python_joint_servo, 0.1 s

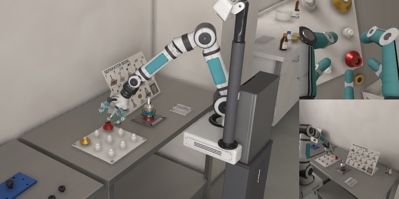R joints -29 13 119 10 13 80, 568 291 1009, 47 30 -83, 51 -86 -2, 70, tips 0 -43 146, 41 -13 147, 26 35 146, -26 35 146, -41 -13 146. Torso joints 661. Base. Camera -699 1648 2007, 54 -72 -44, -80 -60 1
arm.servo_j([-0.503, 0.232, 2.085, 0.166, 0.230, 1.394])
arm.gripper.move(0.070)
arm.move_thumb(0.000, -0.043, 0.146)
arm.move_index(0.041, -0.013, 0.147)
arm.move_middle(0.026, 0.035, 0.146)
arm.move_ring(-0.026, 0.035, 0.146)
arm.move_little(-0.041, -0.013, 0.146)
torso.move(0.661)
base.move(0.000, 0.000, 0.000)

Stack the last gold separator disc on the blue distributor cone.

arm.servo_j([-0.557, 0.303, 2.018, 0.137, 0.214, 1.620])
arm.gripper.move(0.071)
arm.move_middle(0.025, 0.035, 0.146)
